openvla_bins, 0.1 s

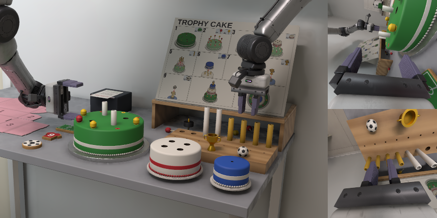R 239 1 1250, -4 96 27, -90 -15 40, 26. L -274 -25 1393, 92 14 -37, -4 96 26, 94. Base. Camera 465, 4 -96 -26

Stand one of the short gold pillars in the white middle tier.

144 133 130 128 128 128 69 128 128 128 128 128 128 255 128 128 128
